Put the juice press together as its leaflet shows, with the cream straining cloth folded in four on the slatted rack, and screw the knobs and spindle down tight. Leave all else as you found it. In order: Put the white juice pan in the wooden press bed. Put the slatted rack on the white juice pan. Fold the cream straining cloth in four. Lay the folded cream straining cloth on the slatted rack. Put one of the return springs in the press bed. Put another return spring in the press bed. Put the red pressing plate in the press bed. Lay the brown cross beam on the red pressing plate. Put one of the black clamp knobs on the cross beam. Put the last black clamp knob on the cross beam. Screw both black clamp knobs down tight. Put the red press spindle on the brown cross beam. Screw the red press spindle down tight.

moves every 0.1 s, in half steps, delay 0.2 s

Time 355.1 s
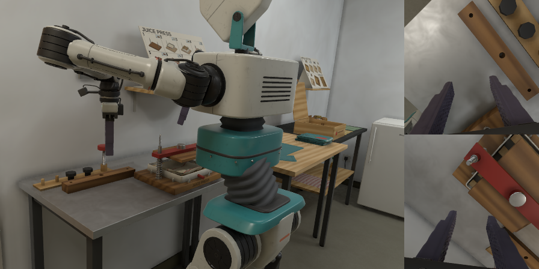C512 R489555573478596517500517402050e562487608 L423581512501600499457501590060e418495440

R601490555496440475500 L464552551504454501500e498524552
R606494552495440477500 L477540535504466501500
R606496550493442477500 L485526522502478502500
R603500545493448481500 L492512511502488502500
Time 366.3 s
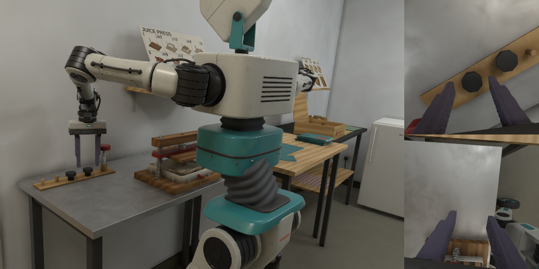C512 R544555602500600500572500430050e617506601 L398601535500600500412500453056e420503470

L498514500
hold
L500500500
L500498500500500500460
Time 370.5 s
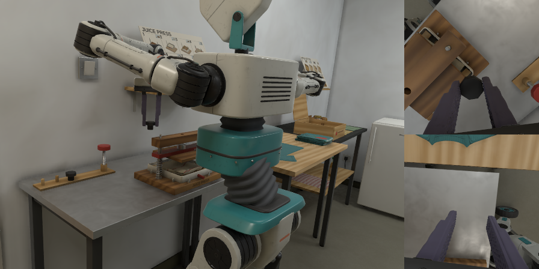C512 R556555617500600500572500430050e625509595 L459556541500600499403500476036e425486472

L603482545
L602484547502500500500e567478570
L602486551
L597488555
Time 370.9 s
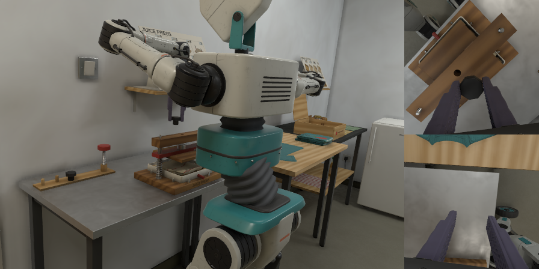C512 R556555618500600500572500430050e625509595 L482552551500600499403500476036e436482489

L591492558
L567500554
L538506548
L514506532
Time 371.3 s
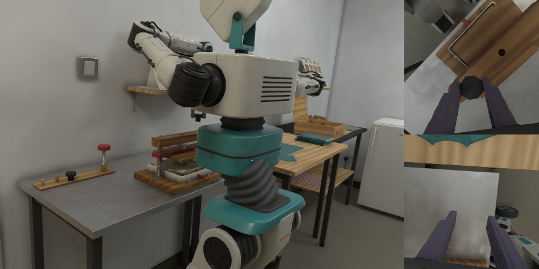C512 R556555618500600500572500430050e625509595 L503550564499600499403499476036e453480505

hold
hold
hold
L499516510
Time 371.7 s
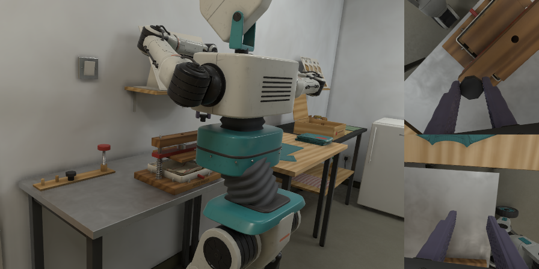C512 R556555617500600500572500430050e625509595 L506551569500600500403500476036e460482510

L497530518
L498532514
L499526504
L498520500
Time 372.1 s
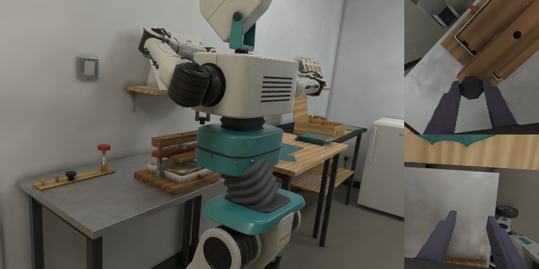C512 R556555618500600500572500430050e625509595 L506555572500600500403500476036e461484511

L498514500
L500508500
hold
hold
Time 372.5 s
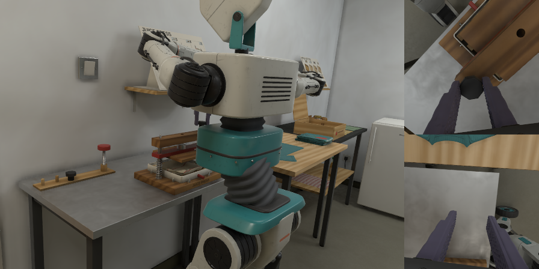C512 R556555618500600500572500430050e625509595 L505559572500600500403500476036e460486512

hold
L500504500
L500508500500500500514
hold
L500502500
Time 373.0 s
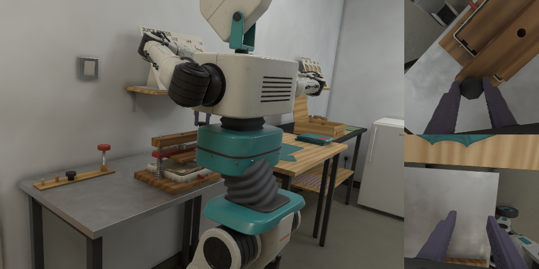C512 R556555618500600500572500430050e625509595 L505560572500600500403500476036e460486512

hold
hold
hold
hold
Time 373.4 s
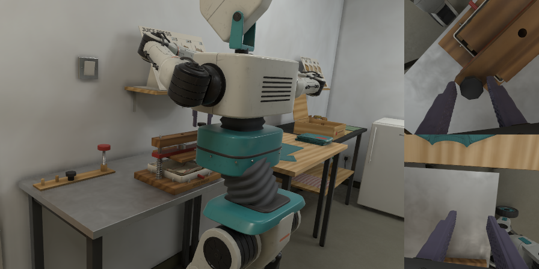C512 R556555618500600500572500430050e625509595 L505560572500600500403500476050e460486512

hold
L499470496500500500506
L492442487500498500500
L466444457500488500500
L437462430500478500500
L414476425500474500500
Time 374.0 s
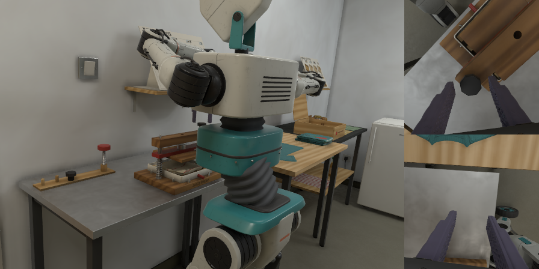C512 R557555618500600500572500430050e625509595 L504552569500600500403500474056e456481508

L403488431498472500500
L395500440498470500500
L390508448498470500500
L387516455498472500500
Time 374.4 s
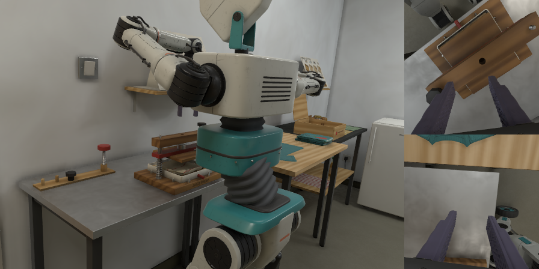C512 R556555617500600500572500430050e625509595 L488548555500600501409500458056e443478494

L387522459498472500500
L388528462498470500500e459514431
L390532464498470502500
L392536466498472502500
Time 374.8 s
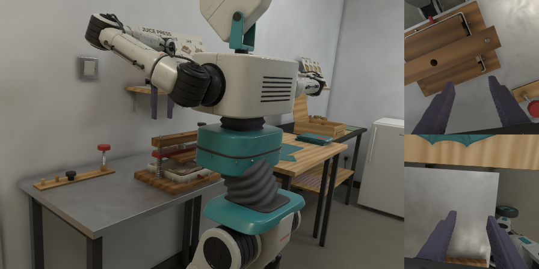C512 R556555617500600500572500430050e625509595 L463551544501600501421501439056e429481477

L391542468500472502500
L393546470500472502500
L393548470500472500500
L395550473500472500500
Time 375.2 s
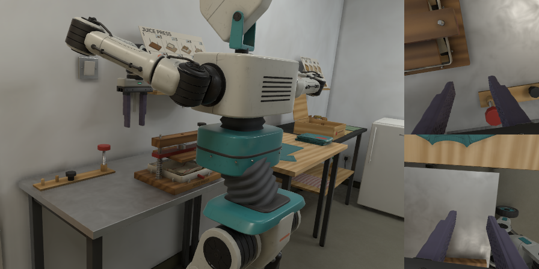C512 R556555618500600500572500430050e625509595 L439559536500600500437501422056e422486463

L397554473500472502500
L399558473500472502500
L401560473500472502500
L403560472500472502500
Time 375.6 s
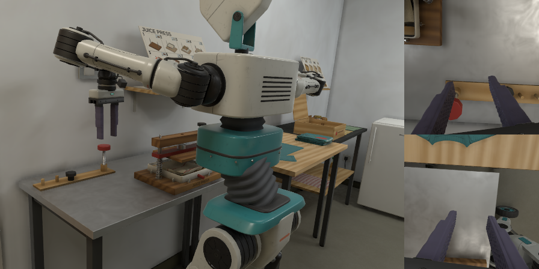C512 R556555617500600500572500430050e625509595 L415571529501600500455500411056e418493455

L409558475500474502500e498524502
L428548481500480502500e499520506
L453532489502486502500
L477516495502492502500
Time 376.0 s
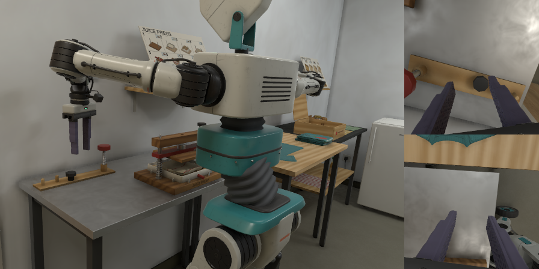C512 R556555617500600500572500430050e625510595 L394584523501600500475500403056e417501454

hold
hold
hold
L502526502500510500500
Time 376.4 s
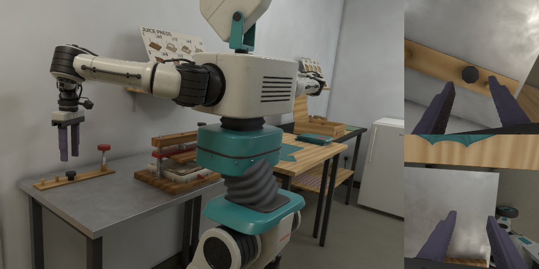C512 R556555617500600500572500430050e625509595 L387589521500600500482500402056e417503454

L501552504500518500500
L501564504500514500500
L500562502
L500550500
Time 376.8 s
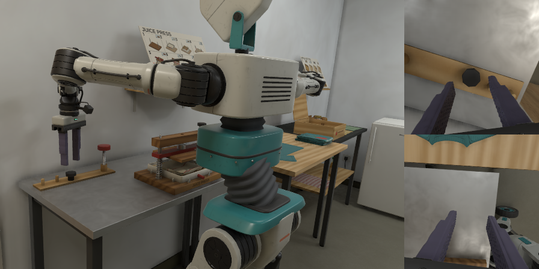C512 R556555618500600500572500430050e625509595 L388596522500600500474500403056e417508456

L500534500
L500516500
L500504500
hold
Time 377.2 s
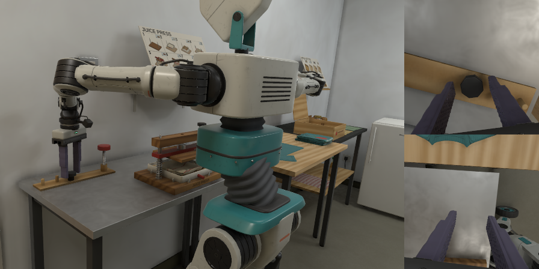C512 R556555618500600500572500430050e625509595 L388605522500600500473500404056e417512458

L500500500500500500460
L500500500500500500460
L500500500500500500460
hold
L500500500500500500460
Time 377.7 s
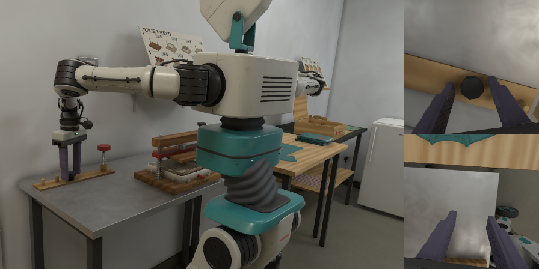C512 R556555618500600500572500430050e625509595 L388606522500600500473500404056e417512458

L500500500500500500490
L500498500500500500490
L500484500500500500490
L500468500
L500464500
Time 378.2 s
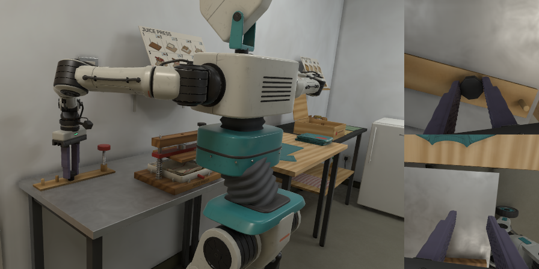C512 R556555618500600500572500430050e625509595 L388606522500600500473500404036e417512458

L500470500
L500484500
hold
hold
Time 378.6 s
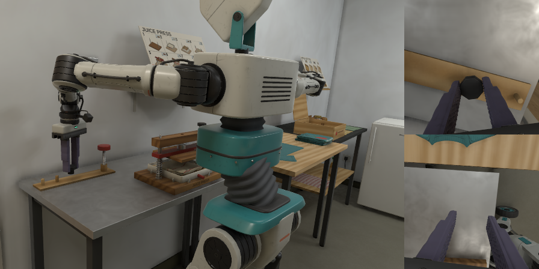C512 R556555617500600500572500430050e625509595 L388599522500600500473500404036e417509456

R493498493500488500500 L525482506500492500500
R482496485500474500500 L555462512500484500500
R473496476500460500500 L579446515500480500500
R464496469500448500500 L594438518498476500500e505454497
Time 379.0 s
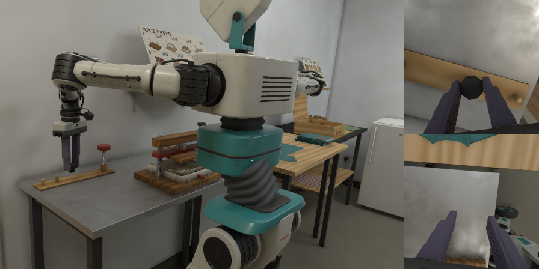C512 R556555617500600500574500433050e624509595 L390597522500600500476500403036e417507455

R455494461500438500500 L600434519498474498500e507450505
R451492459500430500500 L603434517498474498500
R450492456500426500500e462478523 L605436515500474498500
R448494454500426500500e460472523 L605436513500472498500
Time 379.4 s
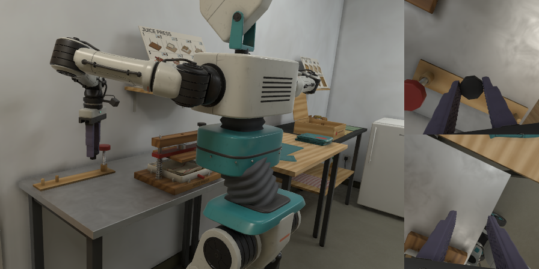C512 R548554610500600500594500466050e619507599 L409584526499600500493500400036e418498454

R448492456500426502500 L605436511498472498500
R448494456498426500500 L608436510498474498500
R450494456498426500500 L608438506498474498500
R450494454498426502500 L607442499500474498500
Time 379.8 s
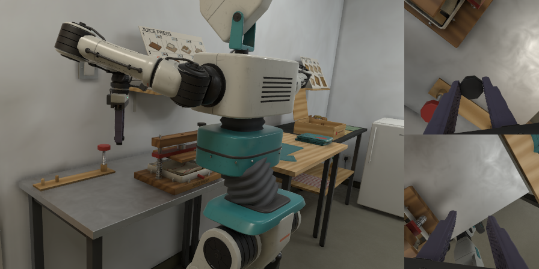C512 R535552599500600501595500530050e606501606 L435568530499600500517500401036e421486458

R448492456500426502500 L608446493500482498500
R450492456500428500500e437476515 L603450487498490498500
R448492456500428500500e435478513 L581464483
R448492456500426502500e434482509 L557478482
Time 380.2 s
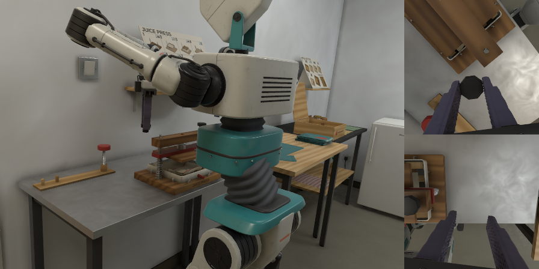C512 R526551590500600500569500573050e596498609 L456556530499600500532501405036e425478462

R450494456498426500500e434486507 L530490490
R452494457498430500500e433486502 L508498497
R457494461500438502500
R464494469500450502500
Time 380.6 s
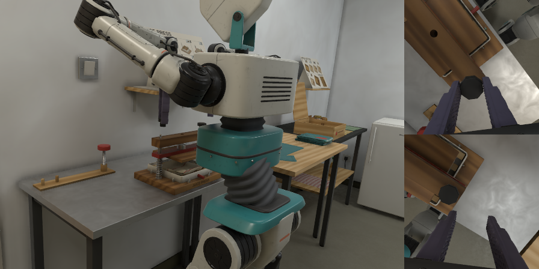C512 R513549579501600500512500599050e577492611 L470551527500600500533500406036e429473465

R475496478500464500500
R484498488500476500500
R491500495500488502500
hold
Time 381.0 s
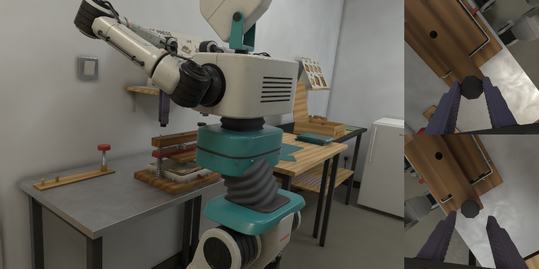C512 R506548572501600500477500597050e569492610 L470551527500600500533500406036e428473465

hold
R502520500500500500500 L492516499
R502540500500498500500 L486532496
R502542500 L490532497
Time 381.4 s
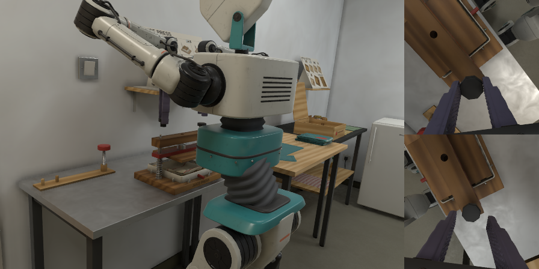C512 R505548572500600500474500596050e569493611 L470551527500600500533500406036e428474465

R500536500 L498526500
R500532500 L500520500
R500528500 L500514500
R500518500
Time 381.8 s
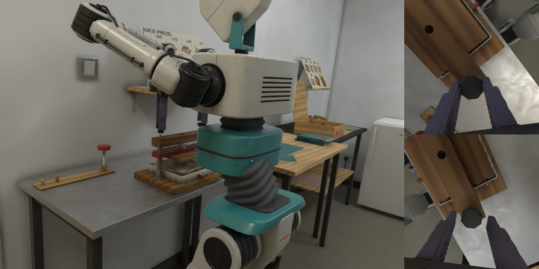C512 R506556572500600500473500596050e569496611 L468557526500600500533499406036e427476465

L500502500
hold
R500498500500498500460
R500500500500498500460
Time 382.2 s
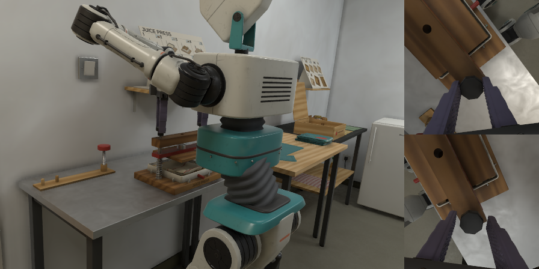C512 R506560572500600500473500596050e569498612 L468559526500600500533500406036e426477466

R500500500500500500460
hold
R500500500500500500460
R500500500500500500490
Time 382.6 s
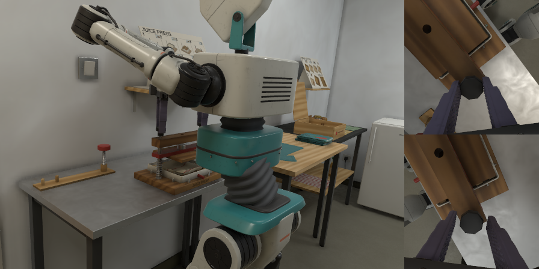C512 R506560572500600500472500596045e569498612 L468559526500600500533500406036e426477466

R500500500500500500490
R500500500500500500490
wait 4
R500502500500522500500 L500500500500520500500
R500504500500558500500 L500502500500554500500
R500504500500582500500 L500506500500578500500
R500506500498590500500 L500506500500586500500
